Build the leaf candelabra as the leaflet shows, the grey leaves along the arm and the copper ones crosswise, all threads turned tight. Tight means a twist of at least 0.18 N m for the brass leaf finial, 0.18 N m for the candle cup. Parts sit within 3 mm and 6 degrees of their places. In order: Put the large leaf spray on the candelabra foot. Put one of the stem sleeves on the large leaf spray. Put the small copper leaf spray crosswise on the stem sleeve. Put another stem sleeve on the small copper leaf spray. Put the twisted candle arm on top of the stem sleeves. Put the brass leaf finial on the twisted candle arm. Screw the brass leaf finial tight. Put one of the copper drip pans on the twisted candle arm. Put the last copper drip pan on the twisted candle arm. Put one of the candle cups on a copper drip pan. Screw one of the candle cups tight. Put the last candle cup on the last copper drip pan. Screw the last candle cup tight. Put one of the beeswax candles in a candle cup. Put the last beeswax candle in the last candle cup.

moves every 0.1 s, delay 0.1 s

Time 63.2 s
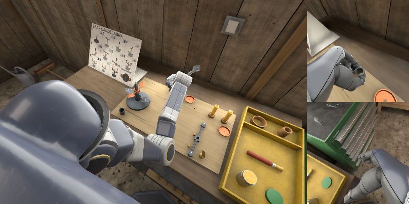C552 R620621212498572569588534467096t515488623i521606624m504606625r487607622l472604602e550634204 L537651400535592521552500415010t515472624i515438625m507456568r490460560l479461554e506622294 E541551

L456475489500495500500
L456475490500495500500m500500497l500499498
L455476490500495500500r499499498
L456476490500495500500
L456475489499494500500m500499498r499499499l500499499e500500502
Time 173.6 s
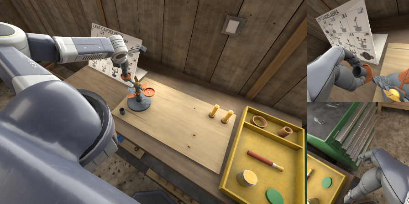C552 R620621213498572569588534467096t515488623i521606624m504606625r487607622l472604602e551634204 L464624400499600499517499401022t515473624i524436625m507435625r490457556l478458551e414545323 E541551

L499499498501533500500
L499499498501530500500
L499500499500529499500
L499499499500530499500t500488497m499507497
L499499499500532500500e496548497
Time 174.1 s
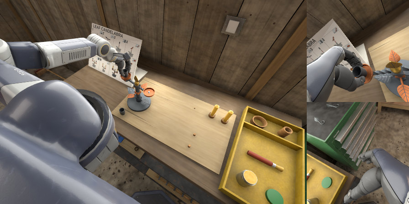C552 R620621213498572569588534467096t515488623i521606624m504606625r487607622l472604602e550634204 L464624399499600500456499410022t515473624i524436625m507435625r490457556l478458551e408550316 E541551

L500499499500533500500e503554502
L499499499500538500500e514550512
L499499499500546500500
L499500499500551500500
L499500499500552500500
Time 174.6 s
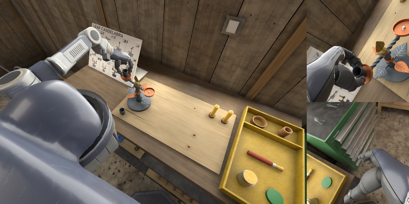C552 R620621213498572569588534467096t515488623i521606624m504606625r487607622l472604602e551634204 L464624399500600500408499461022t516473624i524436625m506435625r490457556l478458551e412574320 E541551

L500499499500550500500e544485542
L499500499500548501500
L500499499500539501500t498488497
L500498499500520501500
hold
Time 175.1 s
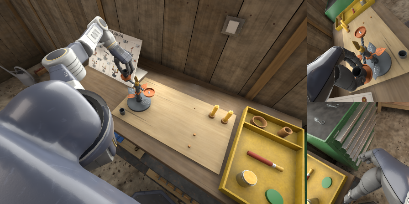C552 R620621212498572569588534467096t515488623i521606624m504606625r487607622l472604602e550634204 L464625399501600500412501547022t516473624i524436625m505436625r490457556l478458551e436569340 E541551

hold
hold
Lt499493499i500503500m500504499
Lt500499500i500501500m500501500
Lt500501500i500499500m500499500
Lt500503500i500497500m500497500
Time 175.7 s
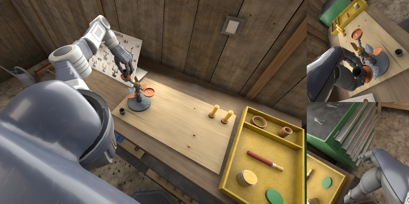C552 R620621212498572569588534467096t515488623i521606624m504606625r487607622l472604602e550634204 L464624399500600500414500551024t515474624i524435626m505435625r490457556l478458551e438568342 E541551

L500500499t500503500i500496500m500496500
Lt500507500i500492500m500492500r500501502l500501501
Li500492500m500493500l500502504
Lt500504500r500502506l501503504
Lm501498500r500501504l501501505
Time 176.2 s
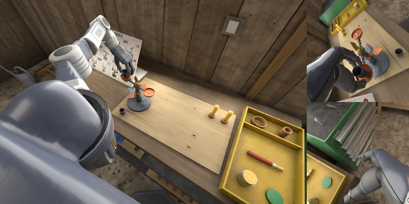C552 R620621212498572569588534467096t515488623i521606624m504606625r487607622l472604602e550634204 L464625399500600500414500551040t515481624i524426626m506426625r490458558l478460553e438568342 E541551

hold
L500499499500497500500r500500502l500500503
L500499499500490500500r500500502
L500500499501478500500r500500502l500500502e470504483
L500500498501463500500r500500502
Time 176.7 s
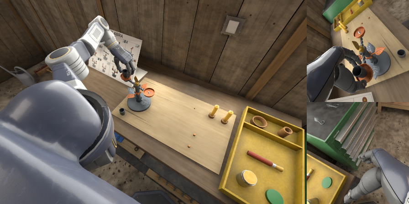C552 R620621212498572569588534467096t515488623i521606624m504606625r487607622l472604602e550634204 L464625400499600500409500541042t515482624i524425626m506425625r490459563l478461558e435569340 E541551

L499499498500453500500r500500502e452510461
L499498498501448499500
L501498498501449499500e463502460
L502498499501453499500
L501499499501456500500
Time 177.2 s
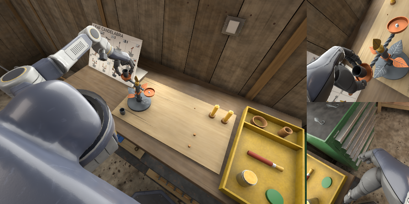C552 R620621213498572569588534467096t515488623i521606624m504606625r487607622l472604602e551634204 L464625400499600499411499454042t515482624i524425626m506425625r490459565l478461559e413572321 E541551

L500498499501460500500e486480484
L500498498501465499500
L501499498500467499500
L501500498500466499500
L501499499500466500500
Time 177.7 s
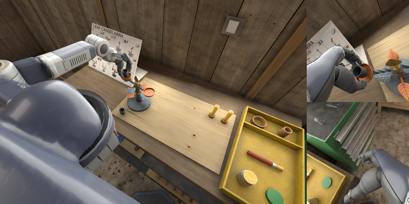C552 R620621213498572569588534467096t515488623i521606624m504606625r487607622l472604602e551634204 L464625400500600500463500407042t515482624i524425626m506425625r490459565l478461559e406562314 E541551

L500499499500466500500
L500499499500462500500
L499499499500456500500
L500498500500452500500e526501531
L500499500500449500500
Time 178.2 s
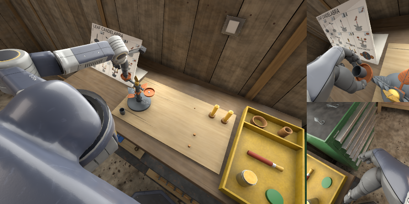C552 R620621213498572569588534467096t515488623i521606624m504606625r487607622l472604602e551634204 L464625400501600500535499406042t515482624i524425626m506425625r490459565l478461559e412560322 E541551

L500499499500447501500
L500499498500447501500e543508533
L500499498499447500500
L500500498499447500500e542511523
L501501497499447500500e542507520
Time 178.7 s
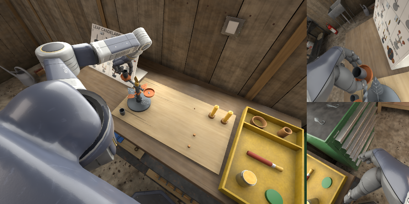C552 R620622212498572569588534467096t515488623i521606624m504606625r487607622l472604602e550634204 L464625400501600501598500479042t515482624i524425626m507425625r490459565l478461559e432564339 E541551

L501500498499447500500
L500499498499450500500e540496514
L500500497499459500500e534486510
L499498498500466501500e531483507
L499499498500470500500e530487506
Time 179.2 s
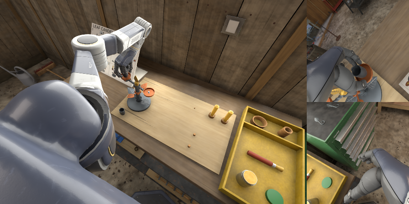C552 R620621212498572569588534467096t515488623i521606624m504606625r487607622l472604602e550634203 L464625399500600499577501564042t515482624i524425626m507425625r490459565l478461559e453563347 E541551

L500498500501482500500
hold
hold
hold
hold
hold
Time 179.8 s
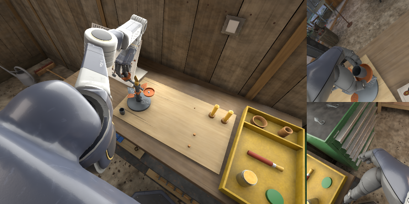C552 R620621212498572569588534467096t515488623i521606624m504606625r487607622l472604602e551634203 L464624400500600500561500580042t515482624i524425626m507425625r490459565l478461559e461560349 E541551

Lt500491500i500509500m500508500
Lt500488500i500513500m500512500
Lt500488500i500513500m500512500
Lt500491500i500507500m500505500
Lt500498499i499503499m500502499
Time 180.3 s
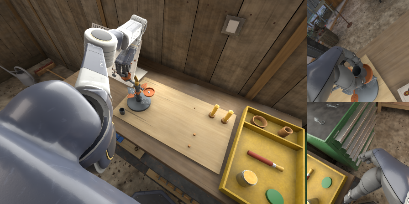C552 R620621212498572569588534467096t515488623i521606624m504606625r487607622l472604602e551634203 L464624399500600500561501579024t515473625i525435626m507434626r490459565l478461559e461560349 E541551

Lt501492497i498504498m500503498r500500499l501500499
Lt501487496i498506497m499506497r500500497l501500497
hold
L500499498500509500500i499507498r500500497e493492500
L500499498500527500500r500500497l500500498
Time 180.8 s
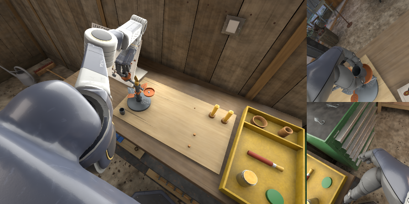C552 R620621212498572569588534467096t515488623i521606624m504606625r487607622l472604602e551634203 L464624399500600500562501578022t515472624i524435625m506434625r490459563l479460557e461560349 E541551

L500499499500540500500l500500498
L500498499500547499500r500500497l500499498e472476492
L500498499500552499500
L500499499500553500500r500499497l500499498e468474485
L500499498500553500500
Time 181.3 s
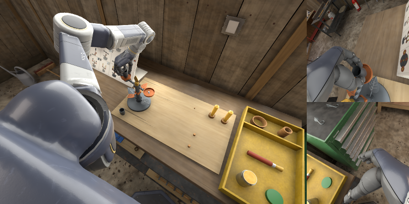C552 R620621212498572569588534467096t515488623i521606624m504606625r487607622l472604602e550634204 L464625400500600500600500505022t515472624i524435625m506434625r490459559l479460554e447549345 E541551

L499499498500554500500e459489478
L499499499500554500500r499499499l500499498
L500498499500553499500
L500499499500552499500e463492469
L500499499501549499500t499488496r500499499
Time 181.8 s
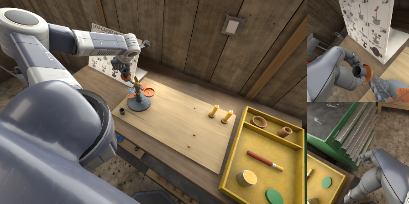C552 R620621212498572569588534467096t515488623i521606624m504606625r487607622l472604602e550634204 L464625399500600499556499417022t515473624i524435625m506435625r490458557l478458551e426542333 E541551

L500499499501545499500e475497474
L500499499500539499500
L500499499500533500500
L500499499500529499500
L499498499500527499500
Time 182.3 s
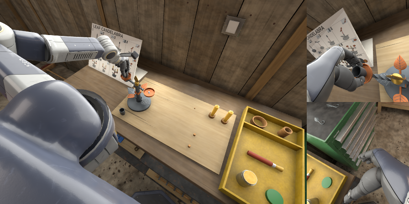C552 R620621213498572569588534467096t515488623i521606624m504606625r487607622l472604602e550634204 L464625399499600499482499402022t514472624i524435625m506435625r490457556l478458551e413540320 E541551

L499498499500527500500
L500498500500528500500e488540492
Re501500499 L500498500500529500500e491552494
L499498499501531500500e499553499
L500498500501536500500e510552508
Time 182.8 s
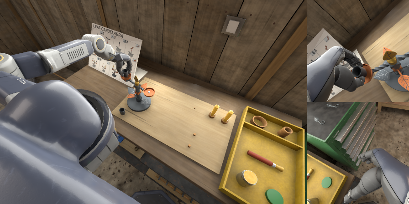C552 R620621213498572569588534467096t515488623i521606624m504606625r487607622l472604602e551634204 L464625400499600500435499424022t514473624i524436625m506435625r490457556l478458551e407558315 E541551

L500498499500542500500
L499498499499547500500
L500499499499551500500
L500499499500552500500
L500499499500550501500e550484543
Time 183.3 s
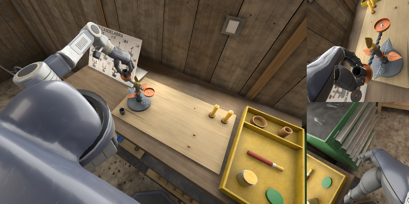C552 R620621213498572569588534467096t515488623i521606624m504606625r487607622l472604602e551634204 L464625400500600500400500500022t515473624i524435625m506435625r490457556l478458551e418573327 E541551

L500498499500542501500
L500498499499524501500
hold
L500498498500501501500
Lt498488497m501505498
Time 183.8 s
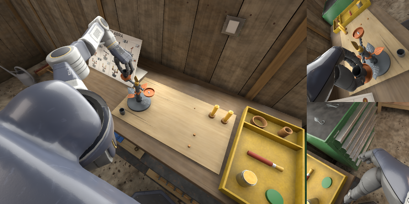C552 R620621212498572569588534467096t515488623i521606624m504606625r487607622l472604602e550634204 L464625399501600500412501547022t515473624i524435625m506435625r490457556l478458551e436569341 E541551

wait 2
Lt499490497m500505498
Lt500495499i500503499m500502499
Lt500501500i500499500m500499500
Lt500502500i500498500m500498500
Lt500503500i500497500m500497500
Lt500503500i500496500m500496500
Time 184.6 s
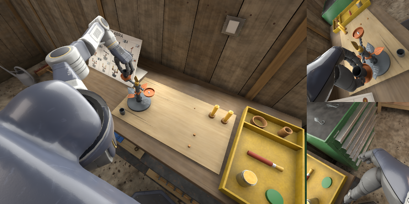C552 R620621212498572569588534467096t515488623i521606624m504606625r487607622l472604602e550634204 L464625399500600500412500547026t514474624i524434626m507433625r490457556l478458551e436569341 E541551

Lt500507500i500491500m500492500r500502502l500501501
Lt500505500r500502506l501502505
L500499499r500500505l500501504
Li500499500r500500503l501502504
Lt501501500r500500502l501502503
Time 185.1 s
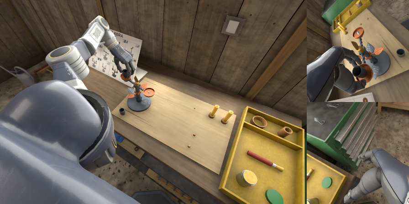C552 R620621212498572569588534467096t515488623i521606624m504606625r487607622l472604602e550634204 L464625400500600500412500547041t514481624i524424626m507425625r490459561l478460555e436568341 E541551

L500498498500495500500r500500502l501501503
L500497498500488500500r500500502
L500498498500473500500r500500502e466504478
L500499498501458500500r500500502l500500501
L499499497501451500500l500500501
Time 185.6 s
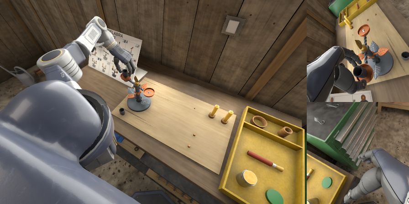C552 R620621212498572569588534467096t515488623i521606624m504606625r487607622l472604602e550634203 L464624400499600500404500527042t515481624i524425626m507424625r490459564l479461558e428569336 E541551

L500497498501449500500r500501501l500500501e461504460
L501498499500451499500r500501501
L501498499501455499500e477483474
L501499499501459500500
L500499498501465499500e491471491
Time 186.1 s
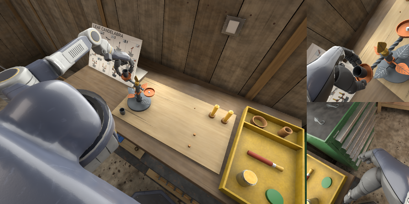C552 R620621213498572569588534467096t515488623i521606624m504606625r487607622l472604602e551634204 L464624400499600499420499440042t515481624i524425626m507424625r490460566l479461559e409569317 E541551

L500499498501469499500e498464499
L500499498500469500500
L501499498500469500500
L501499499500469500500
L500499499500469499500e511486512
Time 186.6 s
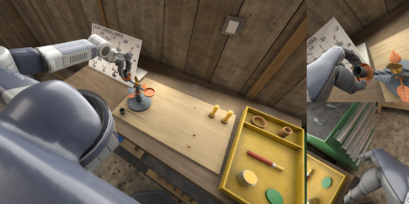C552 R620621213498572569588534467096t515488623i521606624m504606625r487607622l472604602e550634204 L464624399499600500470499405042t515481624i524425626m507424625r490460566l479461559e408551316 E541551

L500499499500465500500
L500498499500458500500
L500498500501453500500e526501529
L500499499500450500500
L500499499500448500500
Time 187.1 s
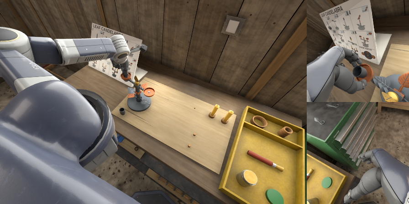C552 R620621213498572569588534467096t515488623i521606624m504606625r487607622l472604602e551634204 L464624400500600500541500409042t515481624i524425626m507424625r490460566l479461559e417548327 E541551

L500500498500448500500e539511531
L500500498499448500500
L500500498499448500500e540515524
L501500497499448500500
L501499498499449500500
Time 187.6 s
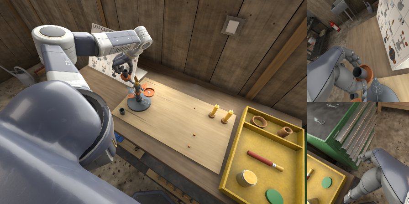C552 R620621212498572569588534467096t515488623i521606624m504606625r487607622l472604602e550634204 L463624400500600501599500485042t515481624i524425626m507424625r490460566l479461559e437554342 E541551

L500500498499450500500e538515513
Re501500500 L500500497499453500500
L500500497500458500500e534502509
L500500498500474500500
hold
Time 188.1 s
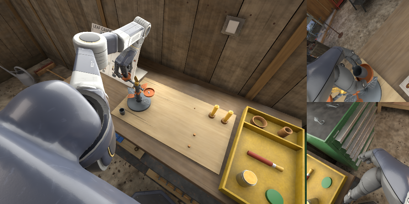C552 R620621212498572569588534467096t515488623i521606624m504606625r487607622l472604602e550634203 L464624399500600499572501570042t515481624i524425626m507424625r490460566l479461559e456561348 E541551

hold
hold
L499499499
hold
Lt500493501i500509500m500508500
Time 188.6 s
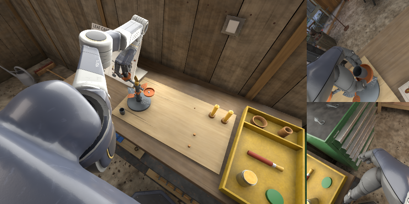C552 R620621212498572569588534467096t515488623i521606624m504606625r487607622l472604602e551634203 L464624399500600500567500575042t515481624i524425626m507424625r490460566l479461559e458560348 E541551

Lt500489501i500513500m500512500
Lt500489500i499513500m500512500
Lt500490500i499506500m500505500
Lt500497499i499503499m500501499
Lt501492497i499505498m499502498r500500499l500499499
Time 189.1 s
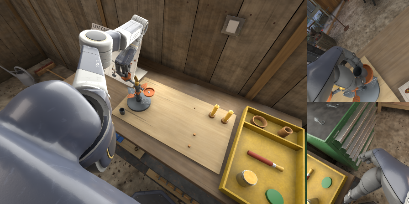C552 R620621212498572569588534467096t515488623i521606624m504606625r487607622l472604602e551634204 L464624399500600500567500574024t515474626i524435626m507435626r490460566l479461559e458560349 E541551

Lt501487496i499507498m499505498r500500497l501500497
Lt502486496i499508498m500506498l501500497
Re500499500 L500498499501511500500m500506498r500500497l501499497e493492499
L500498499501530500500i499508498r500500497l501500498
L499499499500544500500t501487497i499509497l500500498
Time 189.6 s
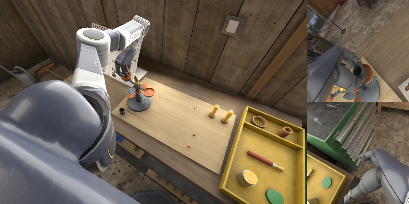C552 R620621212498572569588534467096t515488623i521606624m504606625r487607622l472604602e550634203 L464624399500600500576500565023t516472624i524435626m506435625r490460562l479460556e456559348 E541551

L499498499500550500500r500500497l500500498e469478490
L500498499500552500500
L500499499500553500500i498507498r500499497l500499498e467477484
L500498499500553500500
L500498498500552500500
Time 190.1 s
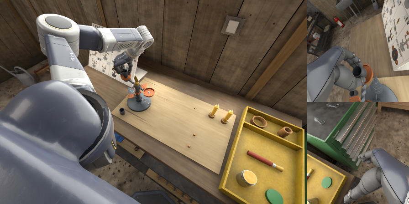C552 R620621212498572569588534467096t515488623i521606624m504606625r487607622l472604602e550634204 L464624400500600500596500473022t515473624i524436625m506435625r490460558l479460553e439548342 E541551

L500499499500552499500t500486496r500499499l500499499e463486473
L500499499500552499500
L500498498500550499500e466493469
L500498499500546499500r499499499l500499499
L500499499500542499500t499487497i499508498e481492477
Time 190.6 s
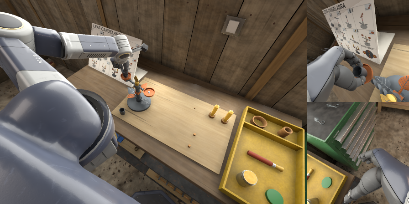C552 R620621212498572569588534467096t515488623i521606624m504606625r487607622l472604602e551634204 L464624399500600499531499405022t516472624i524435626m506435625r490459557l478459551e419541327 E541551

L500499498500537499500
L500498499500531499500e489501487
L500499499500527499500
L500499499500527499500
L500498499500528500500
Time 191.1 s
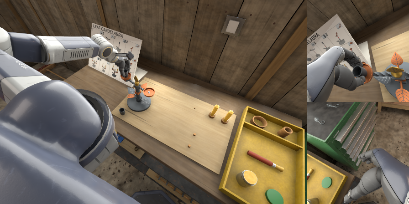C552 R620621213498572569588534467096t515488623i521606624m504606625r487607622l472604602e550634204 L464624399499600499468499405022t515472625i524435626m506435625r490458556l478458551e411541318 E541551

L500498499501529500500e489544493
L500498499501530499500e494549496
L500498499500533500500e503553502
L500498499500540500500e515549514
L500499499500546500500
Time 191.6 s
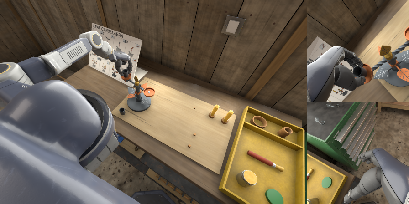C552 R620621213498572569588534467096t515488623i521606624m504606625r487607622l472604602e551634204 L464624399500600500420500440022t515472625i524435626m506435625r490458556l478458551e408566316 E541551

L500499499500551500500
L500498499500553501500
L501499499500551501500e547485542
L500499499500547501500
L500498499500530501500t499487496r500499499
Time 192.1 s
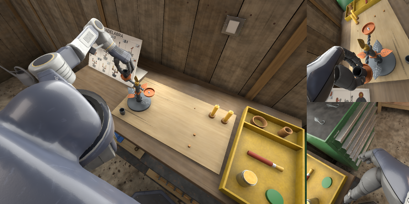C552 R620621213498572569588534467096t515488623i521606624m504606625r487607622l472604602e550634204 L464624399501600500405501530022t515472625i524435626m506435625r490458556l478458551e426571334 E541551

L501498498500511501500
L500498498
hold
hold
hold
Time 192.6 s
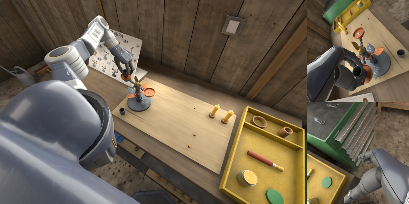C552 R620621212498572569588534467096t515488623i521606624m504606625r487607622l472604602e551634204 L464624399500600500412501547022t515473624i524436626m506435625r490457556l478458551e436568340 E541551

L501497499
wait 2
Lt499493498i499504499m500503499
Lt500499500i500501500m500501500
Lt500501500i500499500m500499500
Lt500502500i500497500m500497500
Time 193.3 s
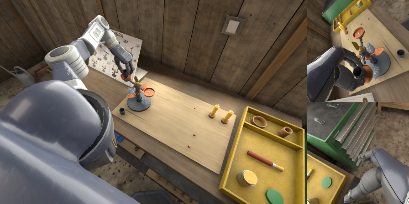C552 R620621212498572569588534467096t515488623i521606624m504606625r487607622l472604602e551634204 L464624399500600500411500547024t515474625i524435626m506435625r490457556l478458551e436568341 E541551

Lt500503500i500496500m500496500
Lt500506500i500492500m500493500r500501502l500501501
Lt500507500i500492500m500493500r500502504l500501503
Lt500504500m500494500r500502507l501503504
Ll501502505
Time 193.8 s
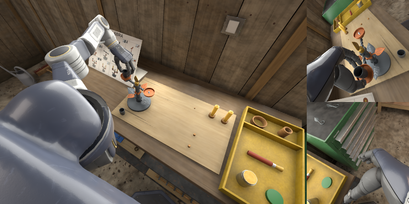C552 R620621212498572569588534467096t515488623i521606624m504606625r487607622l472604602e550634204 L464624399500600500412500547040t514481625i524426626m506427625r490459558l478459553e436568341 E541551

Li499499500l500501502
Lr500500502l500500502
Lr500500502l500500502
L500499498500497500500r500500502
L500499498501490500500r500500502l501500502e485500493
L500499499501478500500
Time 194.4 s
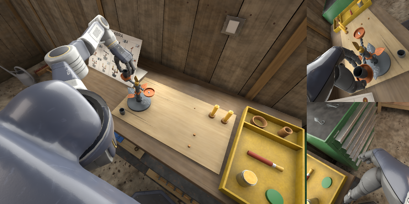C552 R620621212498572569588534467096t515488623i521606624m504606625r487607622l472604602e550634204 L464624399500600499411500545042t514482625i523425626m506425625r490460564l478461558e435568340 E541551

L499499498500463500500l501500501
L499499498500453500500l500500501e454508460
L500498498501449499500
L501498498501450499500e466498463
L502498499501454499500e475485472
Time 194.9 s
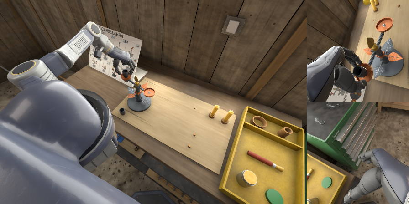C552 R620621212498572569588534467096t515488623i521606624m504606625r487607622l472604602e551634204 L464624399499600500403499476042t514482625i523425626m506425625r490460566l479461559e415571324 E541551

L502498499501458499500
L501499499501464500500e490470489
L500499499500468500500e497460497
L500499498500470499500
L500499498500470500500
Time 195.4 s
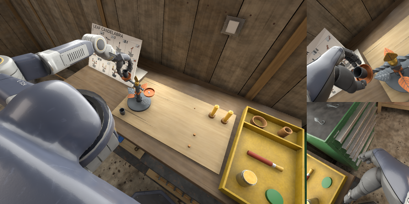C552 R620621213498572569588534467096t515488623i521606624m504606625r487607622l472604602e551634204 L464624400499600500446499416042t514482625i523424626m506424625r490460566l478461559e407557315 E541551

L500499498500470500500
L501499499500470500500e511481511
L500499499500468500500
L499498500501462500500
L500499499501456500500e522501525
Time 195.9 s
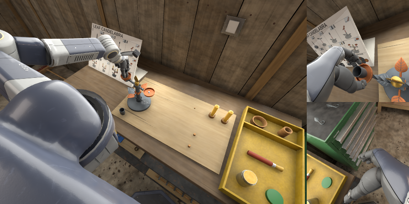C552 R620621213498572569588534467096t515488623i521606624m504606625r487607622l472604602e551634204 L464624399500600499501499400042t514482625i523424626m506424625r490460566l478461560e412545320 E541551

L501499499500452500500
L500499499500449500500e534506532
L500499499500448500500
L500499498499448500500e538512528
L500500497499448500500
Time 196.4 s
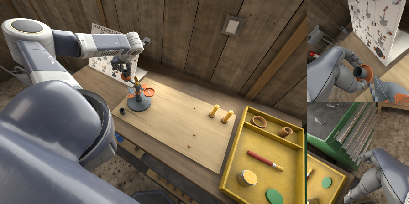C552 R620621213498572569588534467096t515488623i521606624m504606625r487607622l472604602e550634204 L464624400500600501580501440042t514482625i523424626m506424625r490460566l478461560e427548335 E541551

L500500498499448500500e538517521
L501500498499449500500
L501500498499449500500e538516514
L500500497500450500500
L500499498500453500500e535514509
